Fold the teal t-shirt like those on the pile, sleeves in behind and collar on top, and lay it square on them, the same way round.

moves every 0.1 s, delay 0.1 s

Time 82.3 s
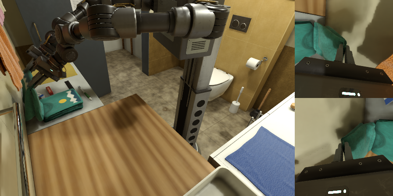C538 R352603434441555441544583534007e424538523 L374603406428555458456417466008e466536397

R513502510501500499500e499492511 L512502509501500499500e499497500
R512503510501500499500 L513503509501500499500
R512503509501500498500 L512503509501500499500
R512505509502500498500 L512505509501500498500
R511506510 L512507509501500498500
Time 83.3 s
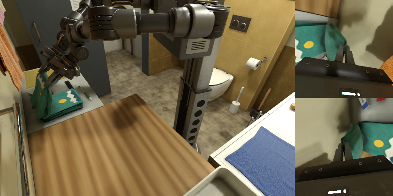C538 R364609443444561444548579537007e423535533 L386608415431561460452421463008e466537398

hold
hold
hold
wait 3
R504504503500500499500 L504504503500499499500
R508508507501500499500 L509508506
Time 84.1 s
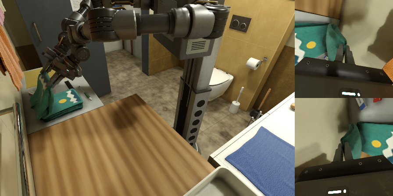C538 R364610444444561444549579538007e423535534 L386610416431561461452421462008e466538398

R511510509501500499500 L511511508501500499500
R510510509501500499500e500501506 L511510509501500499500
R510511508501500499500e500500504 L510510508501500499500
R510511508501500498500 L511511508501500498500
R511511508 L510512507
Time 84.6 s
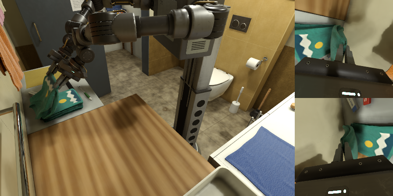C538 R369615448446563445550577539007e423536537 L391615420433563461450423461008e465541399

R510512508501500499500 L510512508501500499500
R510512508501500499500e499508509 L510512508501500499500
R509512508501500499500e500512512 L510512508501500498500
R510512508501500499500e501514512 L510512507
R509512507502500499500e500508508 L510511507501500499500
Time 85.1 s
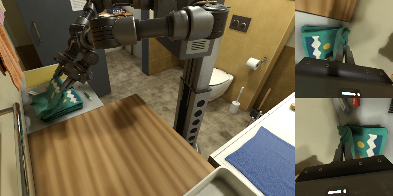C538 R374621451447565446552575540007e423540541 L396621424435566463448425459008e465545401

R509512507 L510512507501500499500e500507504
R510513507501500498500 L510514507501500498500e499507504
R508510506501500498500 L508511506501500498500
R509513507 L509513507
R508512507501500499500 L508512507501500499500
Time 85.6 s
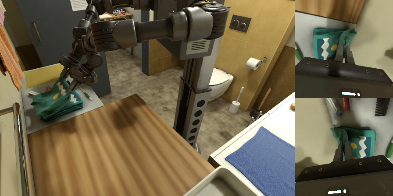C538 R379627455449568447554573542007e424543543 L401627427436568464446427458008e465548403

R508513507501500499500 L508513506501500499500
R508513506501500499500 L507513506502500499500
R507513505501500499500 L507513505
R507513505501500499500 L507513505501500499500
R506513504501500499500 L507512505
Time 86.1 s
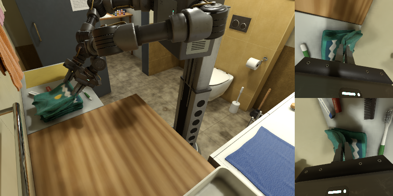C538 R382633458450569448555572542007e424547545 L404633430437569465445429457008e466552404

R505508503 L504507503500500499500
hold
hold
R500500500
hold
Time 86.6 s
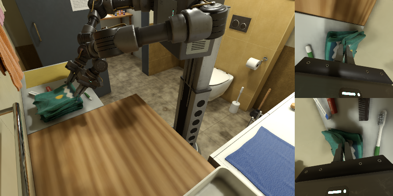C538 R384636459450570449556571543007e424549546 L406636431438570465444429457008e466555405

hold
R501503502 L501503501
R502506503 L503506503
R503508504 L503508504
R503507503 L503507503
R503506502 L502506502
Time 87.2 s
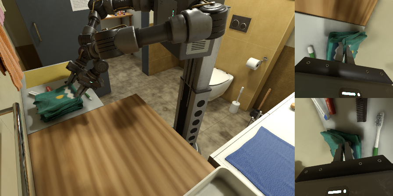C538 R384638460451570449556571543007e424550546 L406638432438570465444429457008e466556406

R502505502 L502505502
R501504501e502508505 L502505502
R501503501e502509505 L502504501
R500502501
L500500500
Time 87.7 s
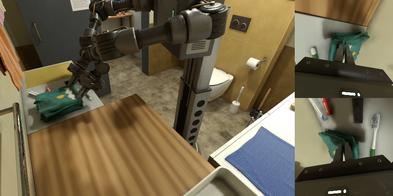C538 R385641460451570449556571543007e425554548 L407641433438570466444429457008e467558407

R500500500
hold
hold
R500500500500500500520 L500500500500500500520
hold
hold
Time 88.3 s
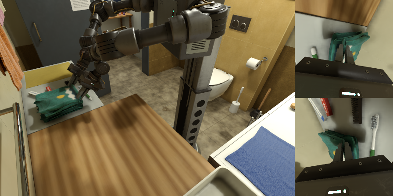C538 R385641460450570449556571543007e425554548 L407641433438570465444429457008e467558407

hold
hold
hold
R501499501 L501499501
R503497502 L503497502
R504496503 L504496503
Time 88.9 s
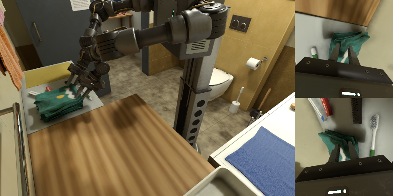C538 R385641461450570449556571543027e425554548 L407641433438570466444429457028e467558407

R505495503 L504495503
R505494504 L505495504
R505494504 L505494504
R506494504 L506493505
R506493505 L506493505
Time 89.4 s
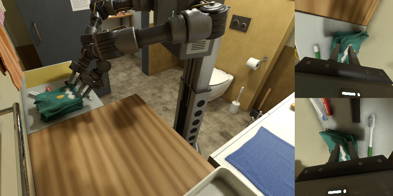C538 R388638462450570449556571543027e425552551 L410638435438570466444429457028e467558407

R507492505500499499505 L507492505501499500505e498492505
R507491506 L507491505e497488506
R508490506501500499509 L508490505500500499506e497487506
R508489506 L508490506e497487506
R508489505501500499506 L508489506501500499506e498486507
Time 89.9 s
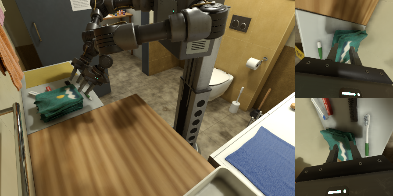C538 R391634465451571449556570544036e425549554 L413634437438571466444430456036e466554410

R508488506501500498500 L508487506501500498500e497480507
R508486506502500498507 L508486506501500498508e497478507
R508485506502500498500 L508484506501500498500e498475509
R506487504 L506487505502499498500e499478507
R504493502501500499500 L503492503
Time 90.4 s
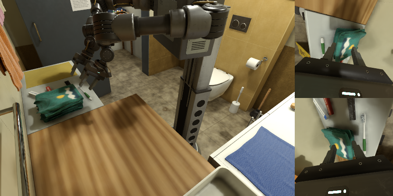C538 R395628468453573451558568545049e425543557 L417627440440573467442432455050e464544413

R501498501 L501498501500500499500
hold
hold
R500492501502500497515 L502492500502500498514e499487497
R501483503503500495530 L504484500504500496529e500474494
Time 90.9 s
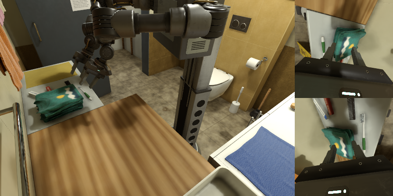C538 R395627469454574451559567546049e425542558 L417626441441574468441433454050e464541414

R501477503504500494500 L504478499505500494500e501465492
R501479503505500494527 L504478498505500494540e502466493
R500479503505500494500 L503479498505500494500e504465491
R499480503505500494517 L502480498505500494527e505467492
R499480503505500494500 L502480499505500493500e505473489
